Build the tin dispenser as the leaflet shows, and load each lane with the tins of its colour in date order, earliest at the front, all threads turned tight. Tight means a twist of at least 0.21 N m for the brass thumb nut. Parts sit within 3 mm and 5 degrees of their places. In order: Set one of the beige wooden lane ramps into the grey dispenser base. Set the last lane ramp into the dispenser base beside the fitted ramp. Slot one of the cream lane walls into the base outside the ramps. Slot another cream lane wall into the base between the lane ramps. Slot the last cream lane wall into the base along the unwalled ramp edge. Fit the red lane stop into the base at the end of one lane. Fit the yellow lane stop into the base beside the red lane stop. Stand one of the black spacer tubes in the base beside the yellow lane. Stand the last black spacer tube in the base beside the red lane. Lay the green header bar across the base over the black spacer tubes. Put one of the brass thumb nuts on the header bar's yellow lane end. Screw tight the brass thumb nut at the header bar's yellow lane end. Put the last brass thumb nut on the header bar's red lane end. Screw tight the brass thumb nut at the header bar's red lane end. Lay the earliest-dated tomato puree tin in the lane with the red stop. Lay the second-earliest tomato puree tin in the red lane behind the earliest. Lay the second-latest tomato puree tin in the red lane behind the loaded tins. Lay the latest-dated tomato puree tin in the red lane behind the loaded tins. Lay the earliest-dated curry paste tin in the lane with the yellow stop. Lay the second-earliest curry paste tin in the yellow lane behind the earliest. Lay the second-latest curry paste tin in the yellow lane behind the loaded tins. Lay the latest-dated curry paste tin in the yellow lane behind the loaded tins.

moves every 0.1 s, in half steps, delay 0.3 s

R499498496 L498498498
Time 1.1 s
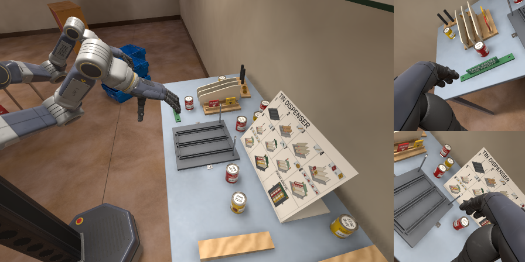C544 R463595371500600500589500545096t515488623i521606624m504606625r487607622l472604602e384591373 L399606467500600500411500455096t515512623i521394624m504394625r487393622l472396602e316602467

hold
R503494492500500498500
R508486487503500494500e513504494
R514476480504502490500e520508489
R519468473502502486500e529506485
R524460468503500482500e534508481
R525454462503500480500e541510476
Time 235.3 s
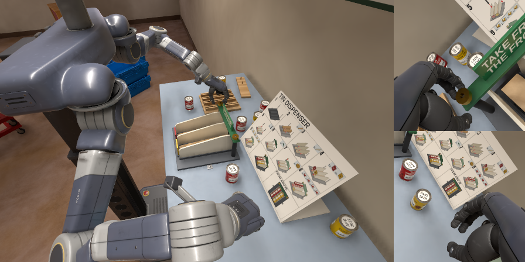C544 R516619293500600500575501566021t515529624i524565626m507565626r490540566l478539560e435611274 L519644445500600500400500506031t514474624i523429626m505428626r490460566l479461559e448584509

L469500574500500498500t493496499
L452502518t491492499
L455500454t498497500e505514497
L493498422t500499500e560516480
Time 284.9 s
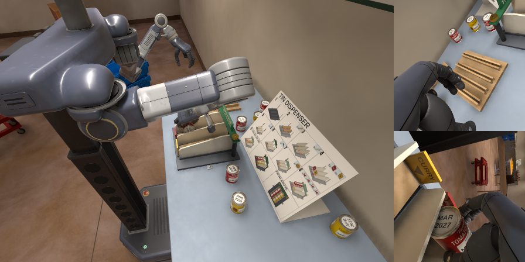C544 R479656422494583555402504483047t515515624i524577626m506577625r490543556l478542551e516559346 L474619508500600500405500533052t515487624i524420625m506420625r490460566l479461560e400619492

R498518498
hold
hold
Rt501517497i499491498m500493498
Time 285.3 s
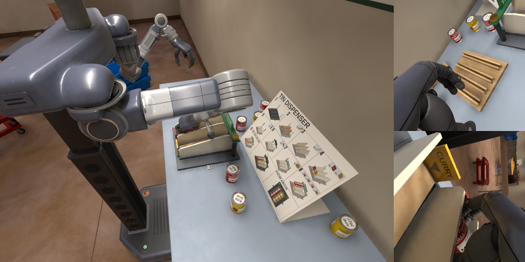C544 R479664422494583555402504483047t515515624i524577626m506577625r490543556l478542551e516565348 L474619508500600500405500533052t515487624i524420625m506420625r490460566l479461560e400619492

Rt500506500i500497500m500497500
Rt500499500i500501500m500501500
Rt500498500i500502500m500502500
Rt500497500i500503500m500503500
Rt500496500i500504500m500504500
Rt500489500i500512500m500511500r500498504l501498503
Rt500487500i500514500m500514500r500499504l500499503
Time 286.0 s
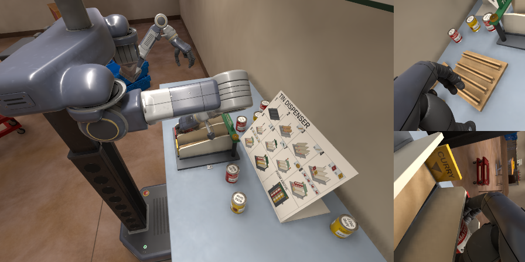C544 R479664422494583555402505483053t515512625i524580626m506580625r490543556l478542551e516565348 L474619508500600500405500533052t515487624i524420625m506420625r490460566l479461560e400619492

Rr500498507l501498505
Ri499505500r500500504l500499503
Rr500500504l500500502
Rr500500502l501499503
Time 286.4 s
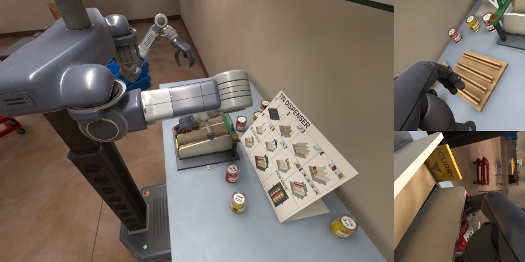C544 R479663422494583555402505483079t515500625i524594626m506593626r490541560l478540554e516565348 L474619508500600500405500533052t515487624i524420625m506420625r490460566l479461560e400619492

R498496498r500500502
R498474498r500500502l501499503
R496448497t500501500r500500501
R494426497497504504500r500499501
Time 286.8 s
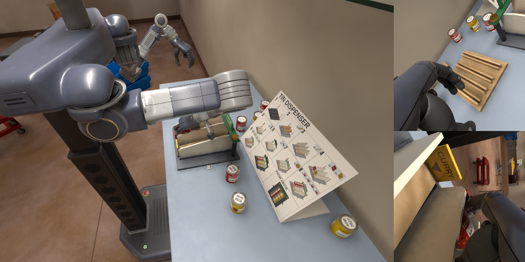C544 R479663422494583555402505483082t515498625i524595626m506595625r490541564l479539558e516565348 L474619508500600500405500533052t515487624i524420625m506420625r490460566l479461560e400619492

R497414495494510509500
R506432487491516517500
R518458477486520522500e496478473
R528474466484524524500e499490471
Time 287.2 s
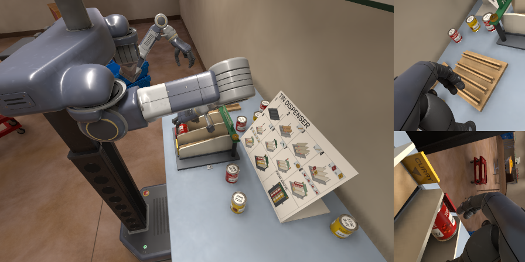C544 R479648422494584553401501486081t515499625i523595626m506595625r490540566l479539559e515553344 L474619508500600500405500533052t515487624i524420625m506420625r490460566l479461560e400619492

R533482461483524526500e502504454
R536488457486524524500e504522450
R536490455486524524500e502518454
R536490455484524524500e500522451
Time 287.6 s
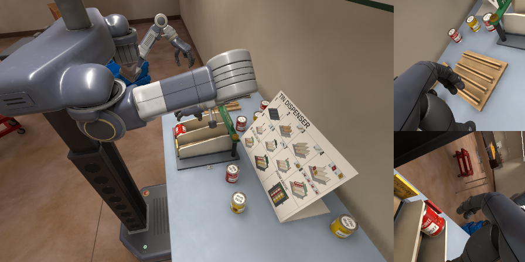C544 R485641415487589544402483505081t515499625i523595626m506595625r490540566l479539559e515551336 L474619508500600500405500533052t515487624i524420625m506420625r490460566l479461560e400619492

R536492455484524524500e499524457
R538494456484524524500e497518461
R536496455484524524500e497526461
R536496457484524524500e496522465
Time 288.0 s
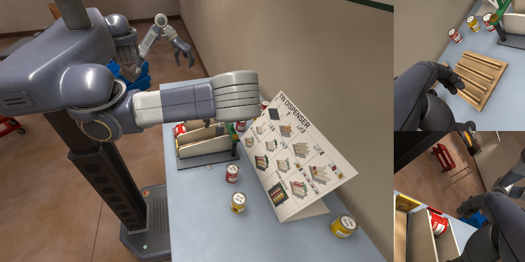C544 R493639405478590537409467526081t515499625i523595626m506595625r490540566l479539559e515555325 L474619508500600500405500533052t515487624i524420625m506420625r490460566l479461560e400619492

R536494457484524524500e494522464
R536494457484524524500e492528462
R536496457484524524500e492524466
R536496457484522524500e493524472
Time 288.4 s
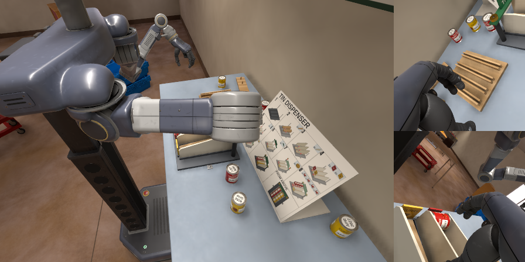C544 R501638396467589531423456547081t515499625i523595626m506595625r490540566l479539559e514560316 L474619508500600500405500533052t515487624i524420625m506420625r490460566l479461560e400619492

R536496457484522524500e491524472
R536496457484524524500e492512478
R536496457486524524500e492518478
R536496457484524524500e488524474
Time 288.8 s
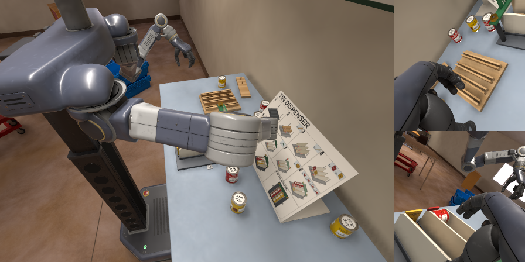C544 R510637387456586526442450565081t515499625i523595626m506595625r490540566l479539559e512565308 L474619508500600500405500532052t515487624i524420625m506420625r490460566l479461560e400619492

R534496455484524524500
R536496455484524524500
R536496455484524524500e491520484
R534498457484522524500e491522484
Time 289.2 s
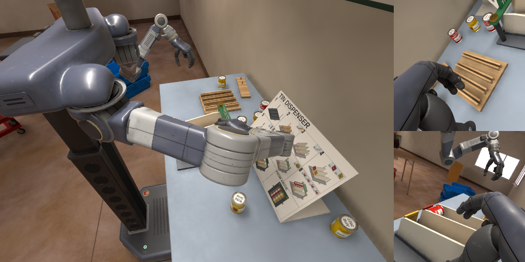C544 R518636377445580526466451580081t515499625i523595626m506595625r490540566l479539559e510569303 L474619508500600500405500532052t515487624i524420625m506420625r490460566l479461560e400619492

R534502457484522524500e493520491
R533508461484524524500e490526488
R530512465484524522500e491526490
R526518466484524524500
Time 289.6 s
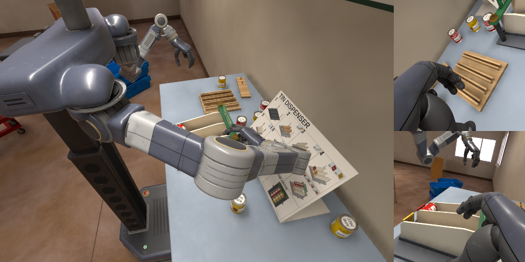C544 R526636368436572527490458590081t515499625i523595626m506595625r490540566l479539559e508573300 L474619508500600500405500533052t515487624i524420625m506420625r490460566l479461560e400619492

R521520469484524524500
R519528473484524524500e494532497
R518532477484524524500e490536496
R513540482484524524500
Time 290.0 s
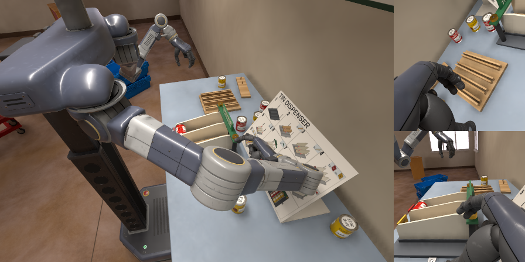C544 R532639361429563531514470594081t515499625i523595626m506595625r490540566l479539559e506578298 L474619508500600500405500533052t515487624i524420625m506420625r490460566l479461560e400619492

R509544485484522522500
R504548490486522522500
R501550494486522520500e490538500
R501548496489516514500e493540507
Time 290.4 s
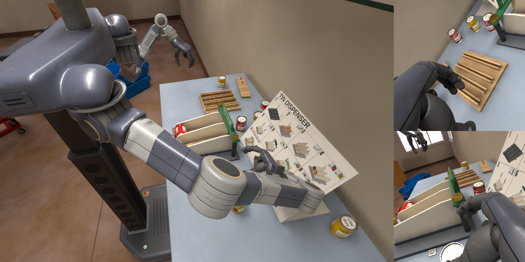C544 R535648357424553537536486592081t515499625i523595626m506595625r490540566l479539559e505585298 L474619507500600500405500533052t515487624i524420625m506420625r490460566l479461560e400619492

R498540498492510509500e494532509
R498524500e500518510
R498506500
R498498500500500500500
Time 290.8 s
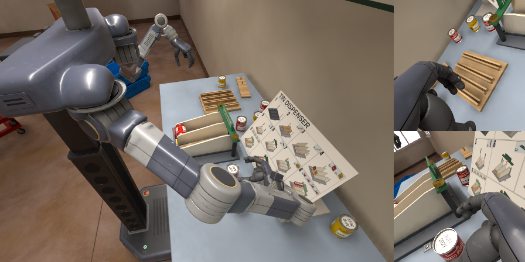C544 R536658356423547543548499588081t515499625i523595626m506595625r490540566l479539559e503593299 L474619507500600500405500533052t515487624i524420625m506420625r490460566l479461560e400619492

hold
R496502499t500503500i500498500m500496500
R489518506t500504500i500497500m500495500
R482534511
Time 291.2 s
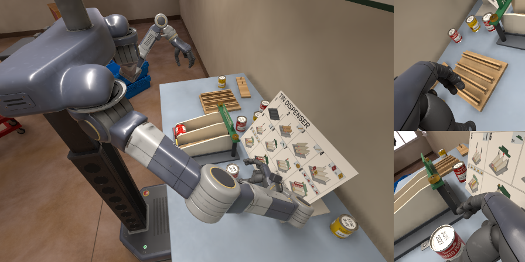C544 R536659356423547543549500587081t515499625i523595626m506595625r490540566l479539559e503594299 L474619508500600500405500533052t515487624i524420625m506420625r490460566l479461560e400619492

R475542514t500504500i500497500m500495500
R471544515t500504500i500497500m500495500
R471538515i500497500m500495500
R476528512t500503500i500497500m500495500
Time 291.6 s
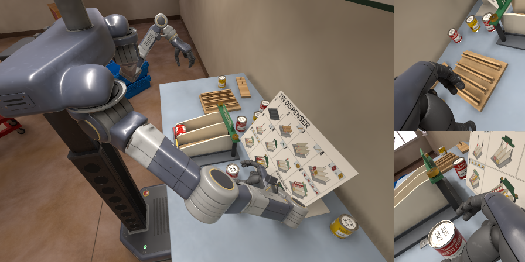C544 R533666358423547543549500587073t515503625i523592626m506590625r490540566l479539559e502597300 L474619508500600500405500533052t515487624i524420625m506420625r490460566l479461560e400619492

R485514506t500504500i500497500m500495500
Ri500497500m500495500
Rt500504500i500497500m500495500
Rt500503500i500497500m500495500
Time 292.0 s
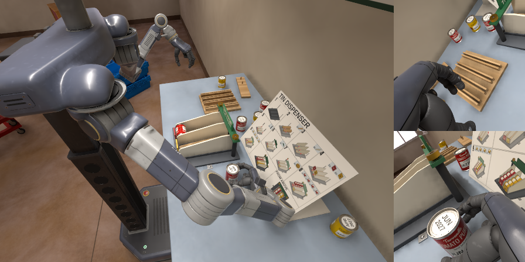C544 R528672361423547543549500587063t515507625i523588626m506583626r490540566l479539559e500601301 L474619508500600500405500533052t515487624i524420625m506420625r490460566l479461560e400619492

Rt500504500i500496500m500495500
Rt500504500m500495500
Rt500499500i500496500m500499500
Ri500496500
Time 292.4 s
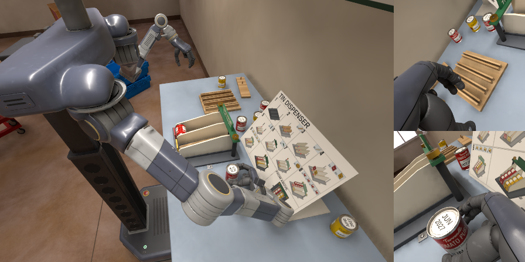C544 R528672361423547543549500587054t515511625i523583626m506577626r490540566l479539559e500601300 L474619508500600500405500533052t515487624i524420625m506420625r490460566l479461560e400619492

Ri500496500
Ri500495500
Ri500495500
Ri500494500
Ri500494500
Rt500506499i500497499m500497499
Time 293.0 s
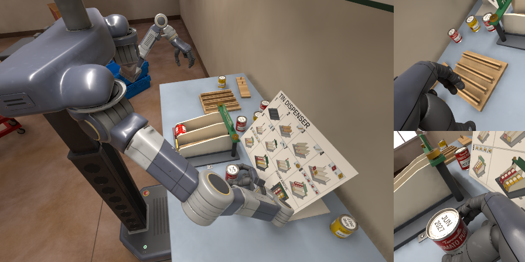C544 R528672361423547543549500587052t515510625i523576626m506577626r490540566l479539559e500601300 L474619508500600500405500533052t515487624i524420625m506420625r490460566l479461560e400619492

Rt500515499i500495499m500493498r500500498l500501498
R496500501t501523497i499491498m500490497r500500497l501500497
Rt501523497i499489498m500490497
Rt501523496i499487497m499488497r500500497l501501497
Rr500500497l501501497
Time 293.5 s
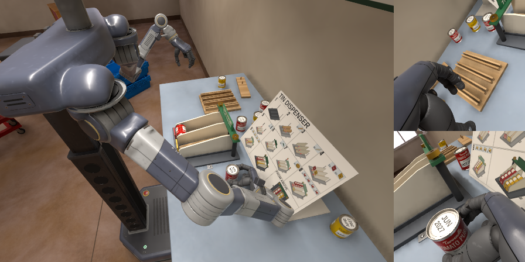C544 R528672361423547543549500587048t515512624i524575626m506575625r490540564l479539558e500601300 L474619508500600500405500533052t515487624i524420625m506420625r490460566l479461560e400619492

hold
R498486498r500500497l500500498 L505496493498500500500t500508500i500492500m500492500
R500464498 L517492483494498501500t500514500i500485500m500485500
R500444500503494494500t502524496m500489497r500501497l500500498 L538496468486494502500
R498434502508486487500 L559506449477492502500t500508500
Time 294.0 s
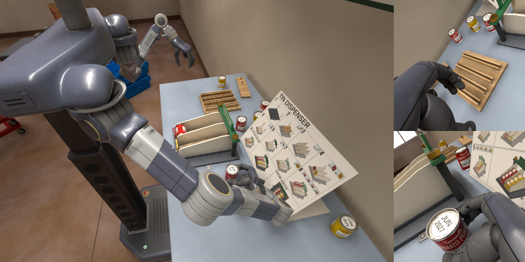C544 R528672361423547543549500587047t515512624i524574625m506574625r490540561l479540554e500600300 L474619507500600499405500532052t515487624i524420625m506420625r490460566l479461560e401619493

R498434502513478482500 L571516439471490503500i500498500m500498500
R498440502516476478500t503524496r500501498l500501499 L576518436469488503500e543514497
R495444505516476478500 L576518434469488501500e542516493
R493448507516476478500 L576518434469486501500e545520487
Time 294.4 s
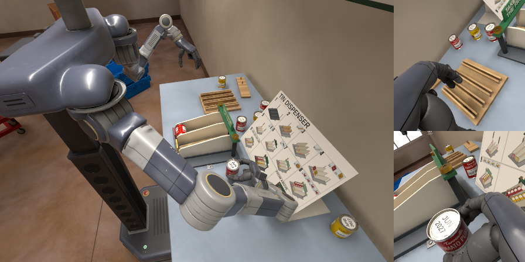C544 R528660361423550539542493591047t514512624i524574625m506575625r490541558l479540552e501592295 L485620498499599486404503528080t515501624i524405625m506405625r490460566l479461560e409620494

R492450511516476478500r499502499l500501499 L576518434467486501500e545520483
R490454512516474478500 L576520436467488501500
R487460516516474478500 L576520436469488501500
R486464520516476478500 L576520436469486501500
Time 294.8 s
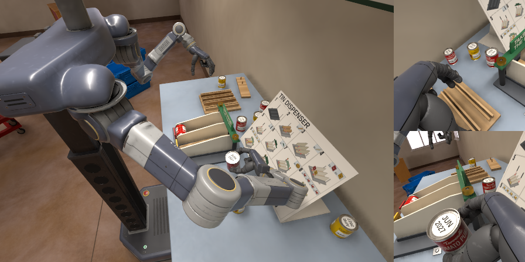C544 R527648362426559532521476595047t515512624i524574625m506574625r490542556l478541551e503586295 L503624483499593462402506517081t515501624i524405625m506405625r490460566l479461560e419624492

R484466524516476480500 L576520434469486503500
R481470527516476480500 L574520434469488503500
R479476529514476478500 L572526437467486501500e535514475
R476480532514476478500 L569536443467486501500
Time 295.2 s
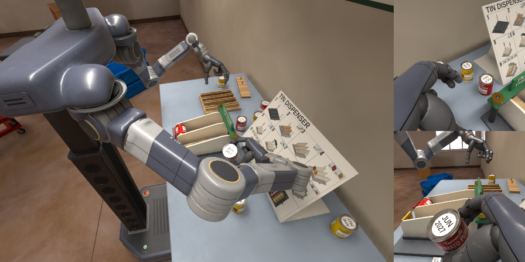C544 R525640366431568525498463593047t515512624i524574625m506574625r489543556l478542551e505582297 L521628468502581441400507506081t515501624i524405625m506405625r490460566l479461560e429628487

R476482536516476478500 L559548449465486500500
R475486538516476478500 L550562458465486500500
R473490540516476478500e516490525 L536576470467486501500
R471494542516476478500 L519588483469486503500
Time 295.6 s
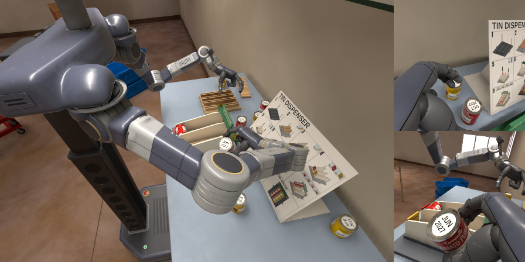C544 R521636373439576521474455585047t515512624i524574625m506574625r489543556l478542551e507580300 L537635454507563423400505495081t515501624i524405625m506405625r490460566l479461560e435632480

R468496543516476478500 L507584493475488502500
R468496545516476478500 L500566498484492499500
R470496544516478478500 L496540501492496499500
R471498542514476478500 L498514502498498500500
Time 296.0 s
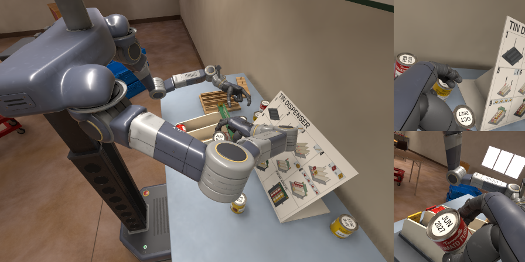C544 R516635382448583520451452572047t515512624i524574625m506574625r489543556l478542551e510578304 L545652447514542411401500484081t515501624i524405625m506405625r490460566l479461560e436637470

R470498544514476478500 L498500500
R470498544516476478500
R471496542516476478500
R469496541516476478500
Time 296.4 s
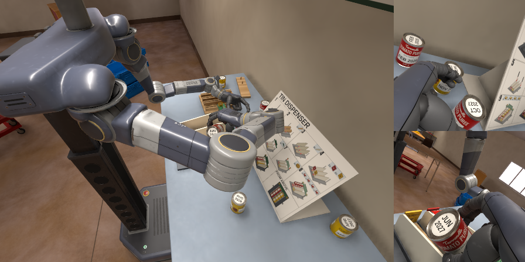C544 R509635392459589521430454555047t515512624i524574625m506574625r489543556l478542551e512577310 L545659447517537409402500482081t515501624i524405625m506405625r490460566l479461560e436638468

R469498541516476478500
R471498542516476478500
R471498542514476478500
R469500541514476478500
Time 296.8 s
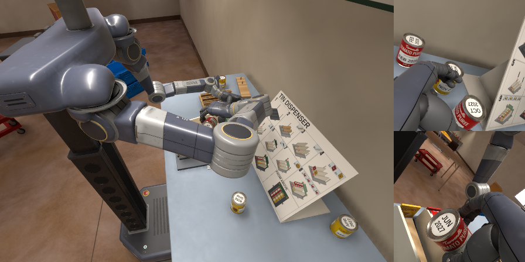C544 R503635402470592526415462535047t516512624i524574625m506574625r489543556l478542551e515576317 L545659447517538409402500482081t515501624i524405625m506405625r490460566l479461560e436638468

R471502542516476478500
R471502542516476478500
R471504540516476478500
R474508536516476478500
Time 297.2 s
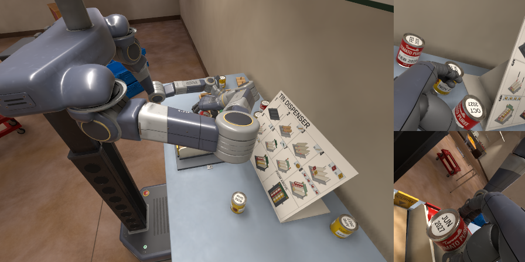C544 R497635412480593532404474514047t516512624i524574625m506574625r489543556l478542551e516575325 L545659447517538409402500482081t515501624i524405625m506405625r490460566l479461560e436638468

R477516530516478478500
R480524521516478478500
R488530510511482482500
R493536503508488489500
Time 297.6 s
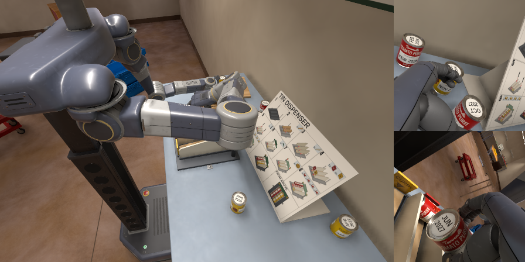C544 R492637421488591540401490494047t516512624i524574625m506574625r489543556l478542551e517575333 L545659447517538409402500482081t515501624i524405625m506405625r490460566l479461560e436638468

R496530497505494495500
hold
R499500496
hold
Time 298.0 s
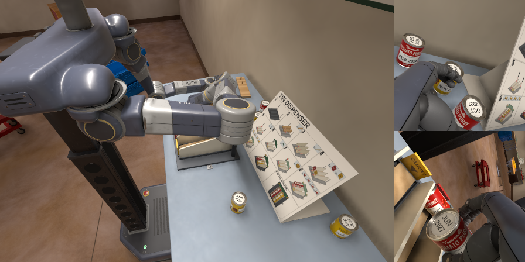C544 R490644424493588546402502481047t516512624i524574625m506574625r489543556l478542551e517577336 L545659447517538409402500482081t515501624i524405625m506405625r490460566l479461560e436638468

hold
R496508497500498500500
R495522495502496500500
R495532495
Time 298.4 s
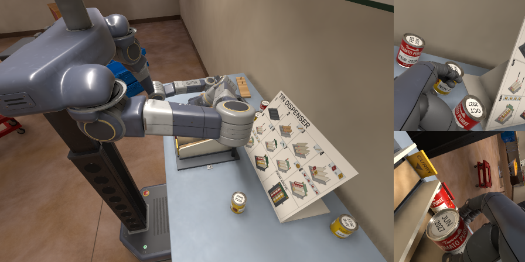C544 R490645424494588547402503481047t516512624i524574625m506574625r489543556l478542551e517578335 L545659447517538409402500482081t515501624i524405625m506405625r490460566l479461560e436638468

R499538496502500500500
R498544498
R498546498
R498544498
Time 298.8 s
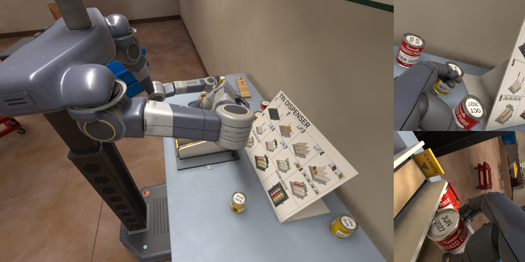C544 R490652423492588548402503480047t516512624i524574625m506574625r489543556l478542551e516582336 L545659447517538409402500482081t515501624i524405625m506405625r490460566l479461560e436638468

R496534497
R498518498
hold
hold
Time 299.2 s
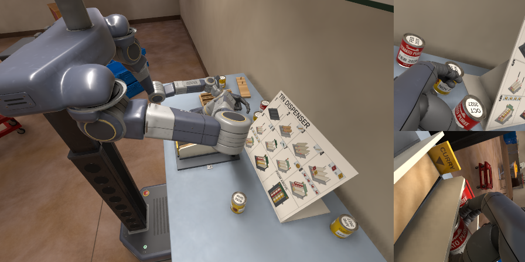C544 R490662423492587548402503480047t516512624i524574625m506574625r489543556l478542551e515588337 L545659447517538409402500482081t515501624i524405625m506405625r490460566l479461560e436638468

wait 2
L502516488t500495500i500504500m500504500
L504534478i500505500m500505500
L505542472t500495500i500505500m500505500
L505542470t500495500i500505500m500505500e511500496
